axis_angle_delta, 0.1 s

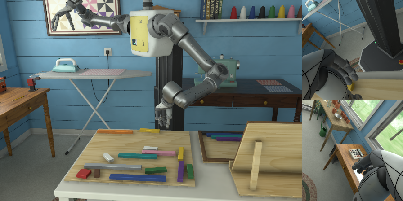R 496 -330 548, 0 0 -100, 100 0 0, 104, tips 9 -10 133, 25 112 135, 7 113 135, -11 113 131. L 221 419 60, 1 8 -100, 8 99 8, 29, tips 15 -28 135, 26 -73 136, 6 -73 135, -11 -44 71. Base. Camera 948 1423 604, -51 -80 -31, -84 54 -2

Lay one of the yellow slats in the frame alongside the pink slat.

right position: 0.0 0.0 0.0
left position: 1.5 -1.7 0.0; rotation: -0.13 0.03 -0.99 9.5; gripper: 2.9; thumb: 0.0 0.0 0.0; index: 0.0 0.0 0.0; middle: 0.0 0.0 0.0; ring: 0.0 0.0 0.0
base: 0.0 0.0 0.0
